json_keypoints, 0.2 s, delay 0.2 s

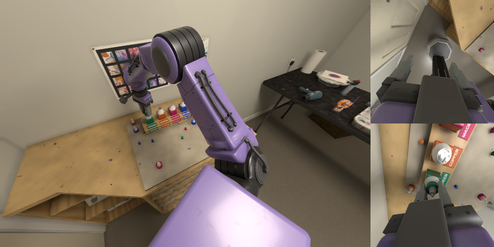R 574 -325 1009, 0 0 -100, -100 -7 0, 31. L 360 201 1229, 0 0 -100, 0 -100 0, 94. Base. Head -52 48. Camera 98 -62 1479, 41 -52 -75, -79 -62 0
{"right": {"points": [573.4, -324.1, 1128.7, 599.0, -322.7, 1008.8, 548.4, -326.3, 1008.7]}, "left": {"points": [359.8, 200.5, 1349.2, 359.9, 143.6, 1229.2, 359.9, 257.6, 1229.3]}, "base": [0.0, 0.0, 0.000], "head": [-0.907, 0.846]}

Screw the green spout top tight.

{"right": {"points": [573.0, -323.3, 1128.5, 601.1, -338.1, 1008.6, 545.3, -309.3, 1008.4]}, "left": {"points": [360.1, 200.6, 1349.4, 360.1, 143.6, 1229.4, 360.1, 257.6, 1229.4]}}
